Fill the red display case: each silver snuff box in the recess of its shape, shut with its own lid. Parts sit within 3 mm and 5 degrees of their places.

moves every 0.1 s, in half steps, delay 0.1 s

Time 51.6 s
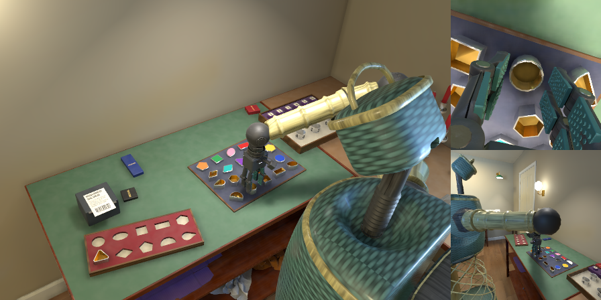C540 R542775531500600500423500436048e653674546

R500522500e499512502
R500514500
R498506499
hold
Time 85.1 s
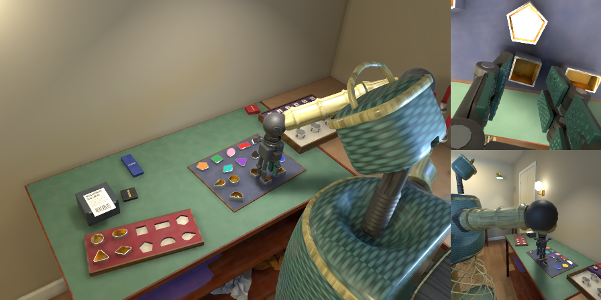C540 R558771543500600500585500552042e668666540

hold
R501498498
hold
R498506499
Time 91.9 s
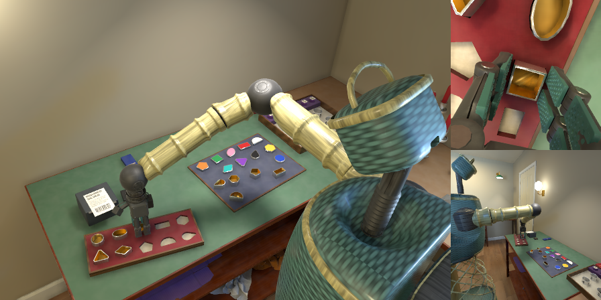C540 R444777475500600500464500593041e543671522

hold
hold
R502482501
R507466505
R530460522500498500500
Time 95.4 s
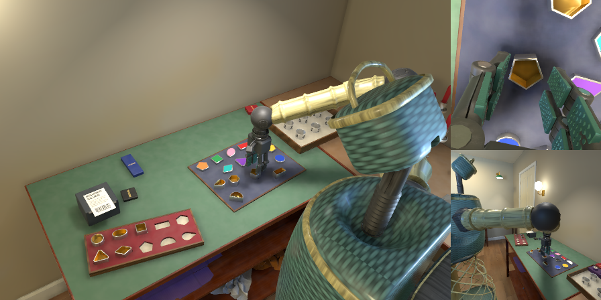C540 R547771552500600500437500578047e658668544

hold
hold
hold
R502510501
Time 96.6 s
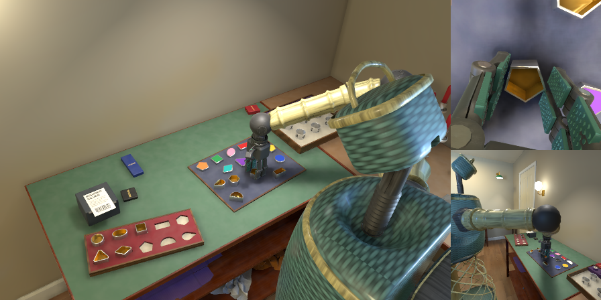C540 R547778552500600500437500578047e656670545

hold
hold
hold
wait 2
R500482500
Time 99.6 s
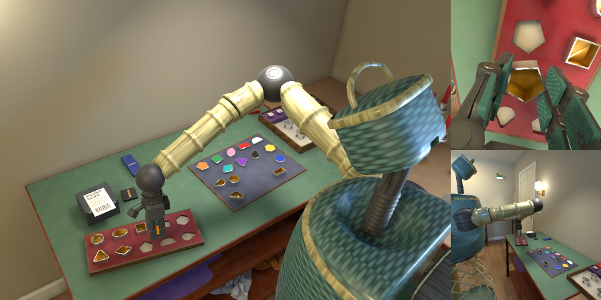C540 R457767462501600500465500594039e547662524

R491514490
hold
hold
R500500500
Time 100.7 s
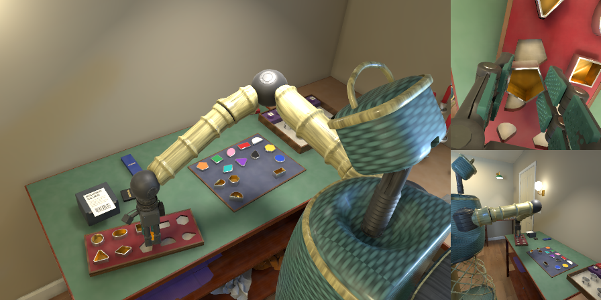C540 R455769460500600500465500594039e545663523

R486506493
R480508491
R479510493
R485516495
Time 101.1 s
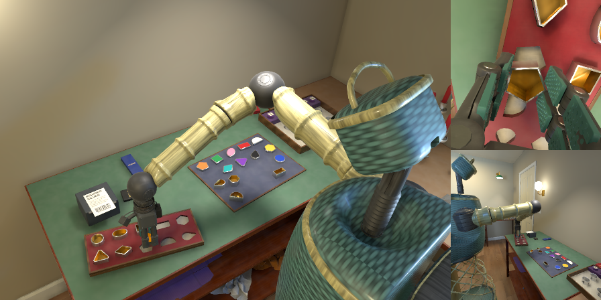C540 R452770458500600500465500594039e542665520

R492522497
R496518499
R498512499
R501510498e499512502
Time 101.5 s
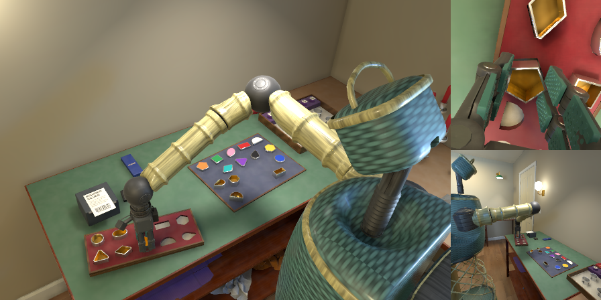C540 R450774458500600500465500594039e540668519

R501510498
R500510500
R500508500
R500504500
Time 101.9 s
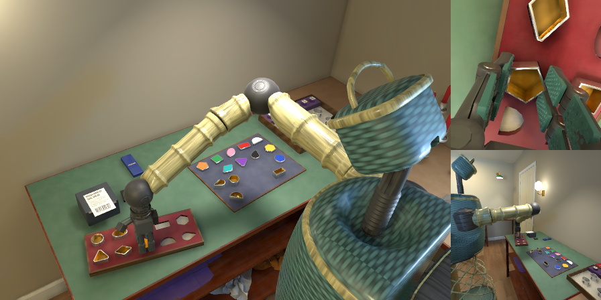C540 R450777458500600500465500594039e540670520

R500502500
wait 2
R500502500500500500510
R500500500500500500507
hold
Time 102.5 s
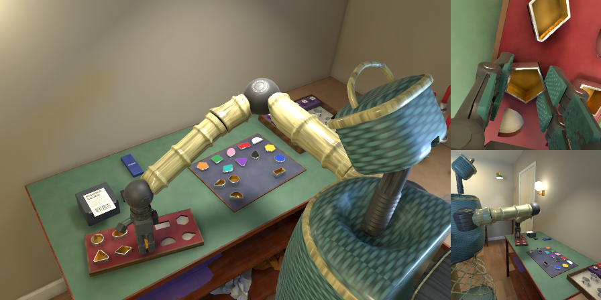C540 R450777458500600500465500594046e540670520

hold
hold
hold
R502482501
R509462505
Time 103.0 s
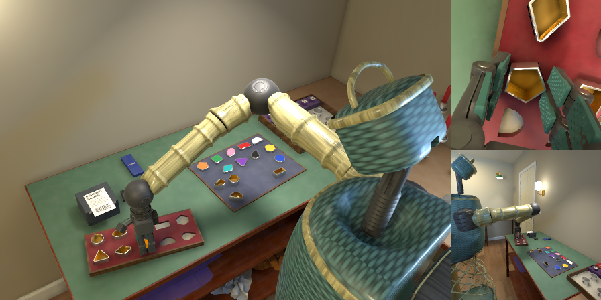C540 R450776458500600500465500594046e541669520

R537458528500504500500
R568466552500510500489
R591476573500516500500
R600486581501518498500
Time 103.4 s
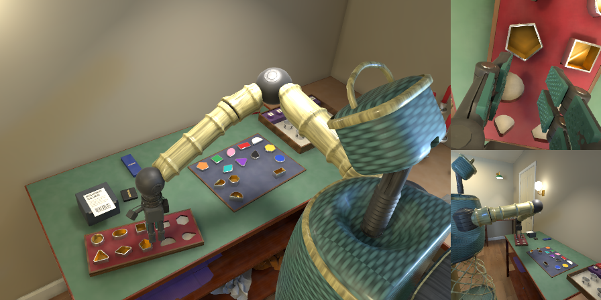C540 R463768468499600500471500596035e555661529

R604494582501522498500e613486558
R606498583501526498500
R608500584499526497500
R606500583499526497500
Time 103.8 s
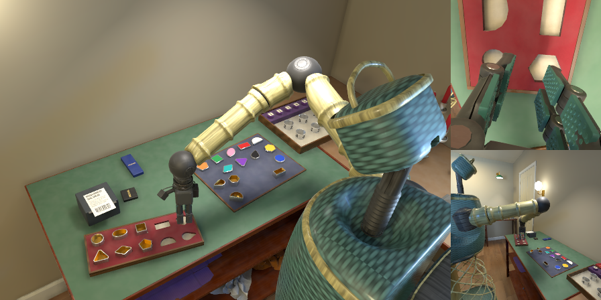C540 R486767486500600500489500599035e581658540

R604500582501528498500
R602500582501526498500e628500527
R597502578501522498500e624506521
R589502571501518498500
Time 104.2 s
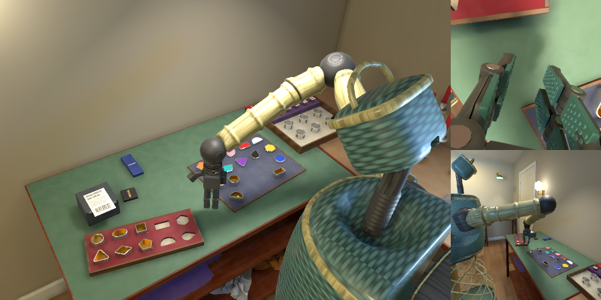C540 R509767504500600500508500600035e609658546

R578504562501514498500
R565506551501510498500
R553508542501506498500
R542508532500504500500
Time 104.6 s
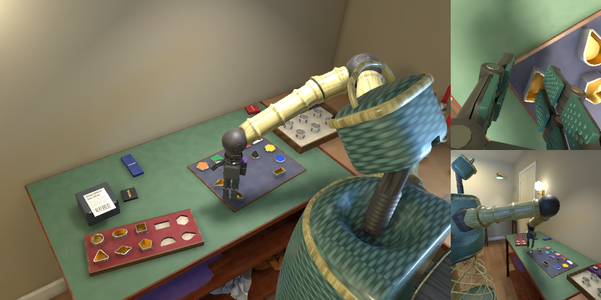C540 R524768516500600500516500599035e628659547

R527510520
R515510512
hold
R502502501
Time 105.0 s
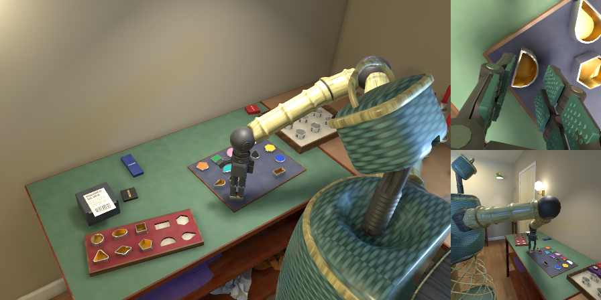C540 R528770519500600499517501599035e633660547

R500500500
hold
hold
hold
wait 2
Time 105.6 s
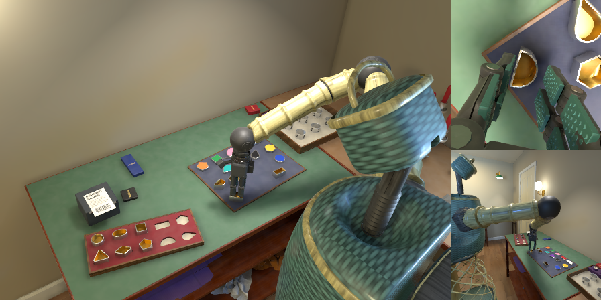C540 R528770519500600500517501599035e633660547

hold
R496510499
R497522497e490516503
R499530497e492516504
R500528500e489518502
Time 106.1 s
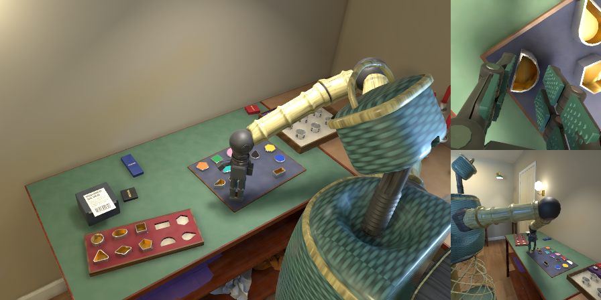C540 R528775519500600499517501599035e631662548

R500522500
R500514500
R500506500
hold
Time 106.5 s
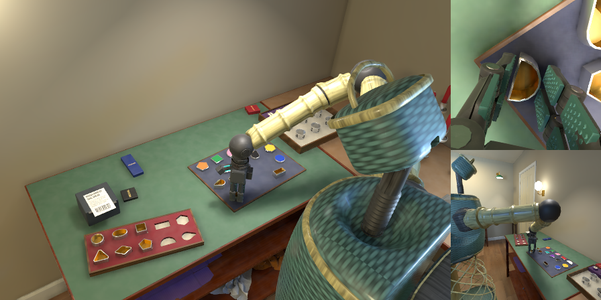C540 R528778519500600499517501599035e630664548

R498500499500500500485
hold
hold
hold
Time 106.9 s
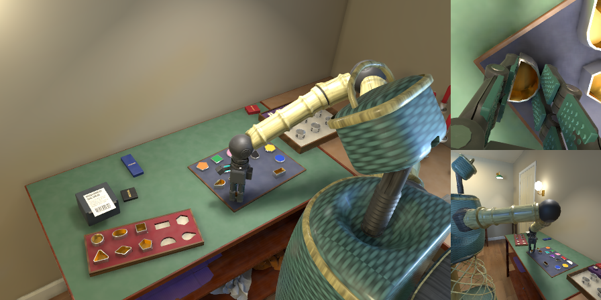C540 R528778519500600499517501599028e630664548

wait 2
R500482500
R497462497
R478446477501496498500
R455442454501492498500
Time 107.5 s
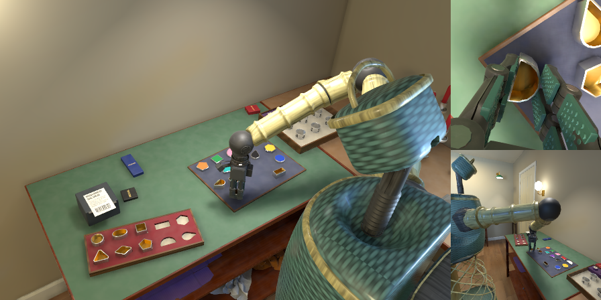C540 R526771517500600500516500599028e629660547

R427454431500486500500
R411472417500478500500e392480493
R407486411500472500500e380496491
R407494411500470500500
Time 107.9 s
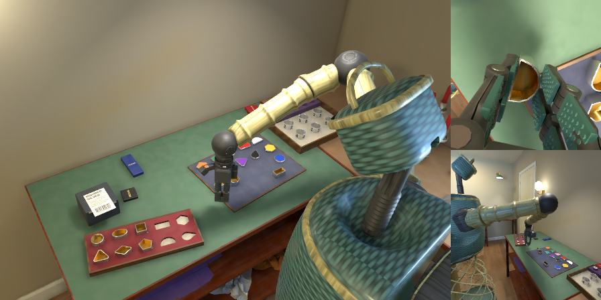C540 R508764500501600500500500600028e606656546

R406498413499468502500
R407502411499468502500
R413502417499472502500
R423504425499478502500
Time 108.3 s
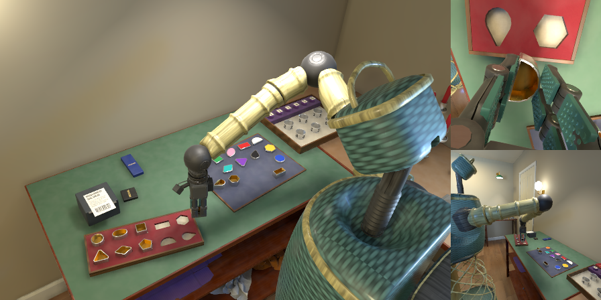C540 R488764482501600500477500597028e579655539

R434508436499482502500e419518471
R442508447499486502500
R455512458499492502500
R465514466499496502500
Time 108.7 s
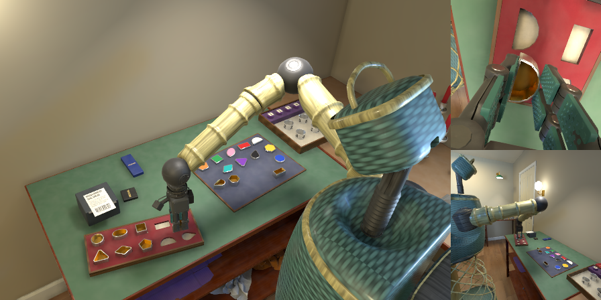C540 R475766469500600500467500594028e563658533

R478514479
R489512490
R497508497500500500500
hold
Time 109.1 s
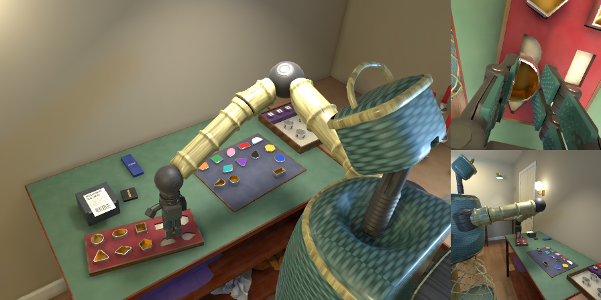C540 R472769466500600500466500594028e559660531

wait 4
R502500501
hold
hold
hold
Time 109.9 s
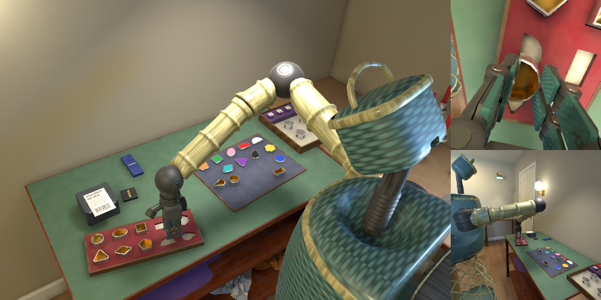C540 R472769467500600500466500594028e559660531

R492502497
R485504495
R482508491500498500500
R484510492
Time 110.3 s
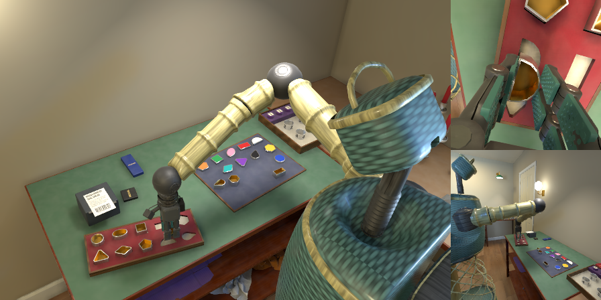C540 R469770466500600500466500594028e557661530

R489516496
R492522497
R496518499
R498512499
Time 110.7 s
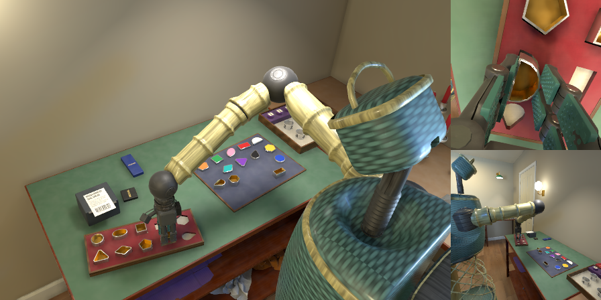C540 R467774465500600500466500594028e554664529

R500510500
R500510500
R500510500
R500510500
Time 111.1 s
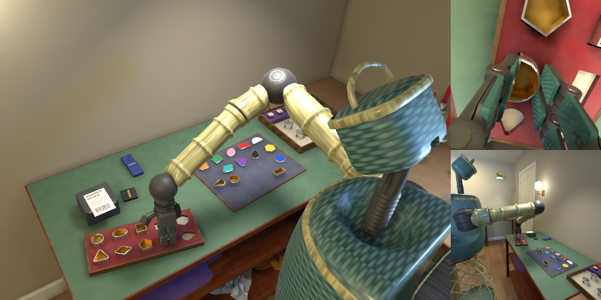C540 R467777465500600500466500594028e554665529

hold
hold
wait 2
R501500498500500500510
R501500498500500500507
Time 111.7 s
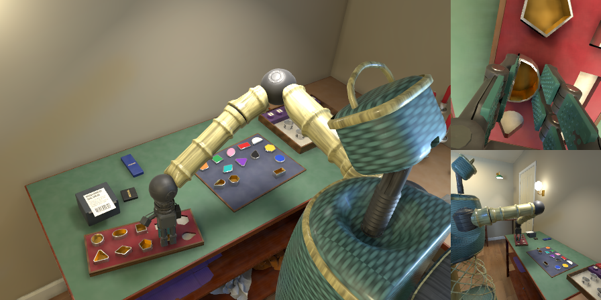C540 R467777465500600500466500594028e554666529

hold
hold
hold
hold
R502482501
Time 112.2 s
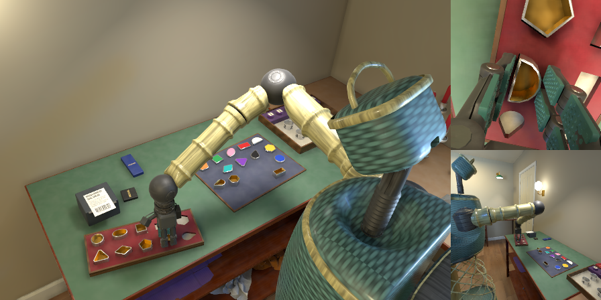C540 R467777465500600500466500594035e553666529

R506464506
R530460528500498500500
R560464551500498500497
R585474571500496500500e602482547
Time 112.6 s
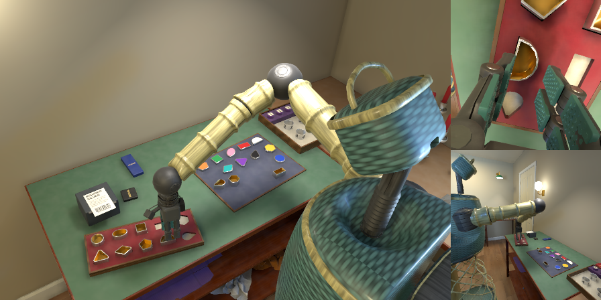C540 R474769471500600500465500594035e563660533

R594486581500494500500e618492551
R597494584500494500500
R597498584501494498500
R599498585501492498500
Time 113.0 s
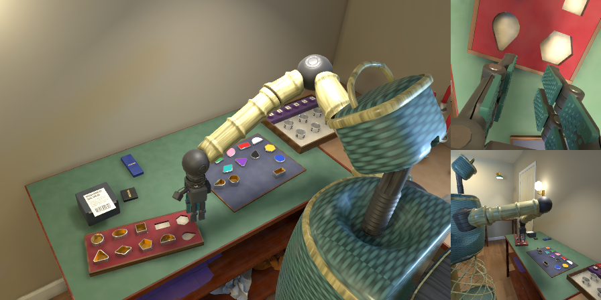C540 R495767489499600500461500592032e590658543

R597498584501492498500
R597500584501492498500e629506519
R597500584501492498500e631512513
R599500585501492498500
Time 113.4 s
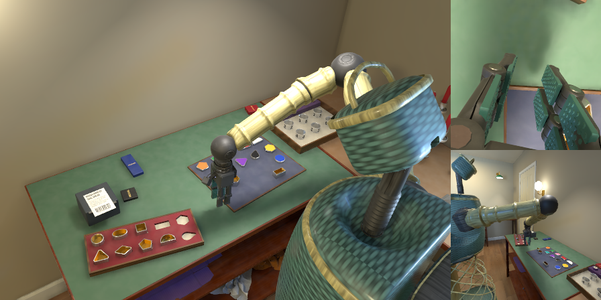C540 R517767508499600500455500589032e619659547

R599500585501490498500
R597500584501490498500
R597500584501492498500e627520484
R595500583501494498500
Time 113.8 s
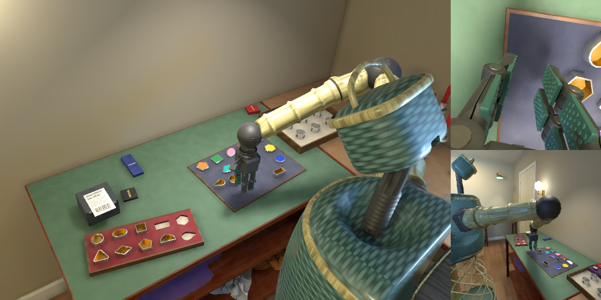C540 R539767526500600500449500586032e648662545

R595502583501494498500
R587500578501494498500
R579502569501496498500
R567504561503496499500
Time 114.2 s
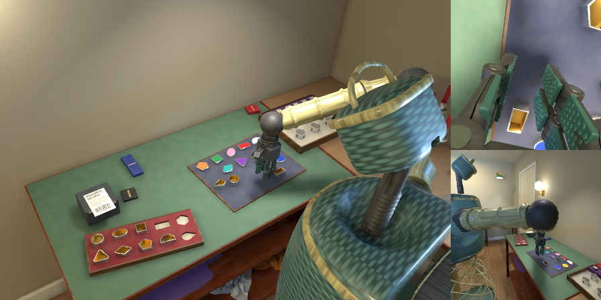C540 R559768543500600499445500584032e671666539

R559504553
R548506543
R537506533
R522508521e520516492
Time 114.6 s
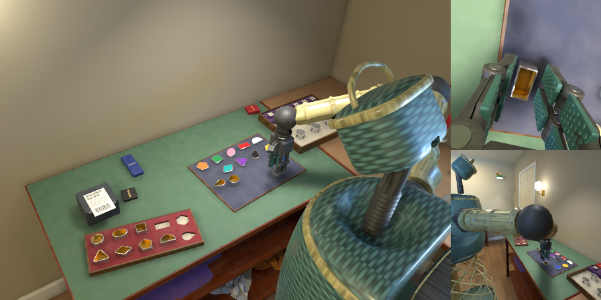C540 R570769553500600500444500583032e682670535

R512510513500500500500
hold
hold
R499498497
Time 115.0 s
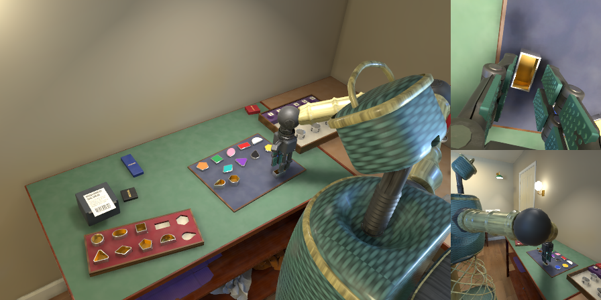C540 R572771555500600500444500583032e683672534

hold
hold
hold
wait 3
R498510499
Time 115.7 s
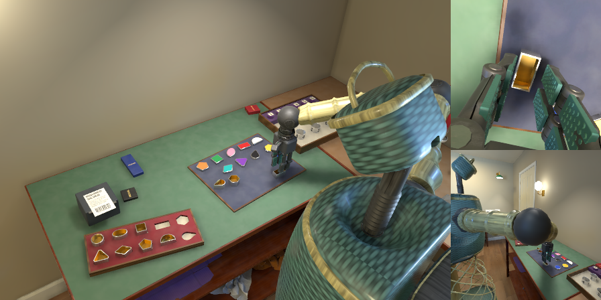C540 R572771554500600500444500583032e683672534

R501522498
R501528498
R500526500
R500522500
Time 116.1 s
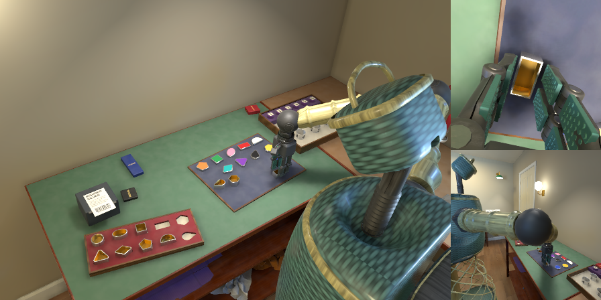C540 R572776554500600500444500583032e682673535

R498516499
hold
hold
R501498498500500500485
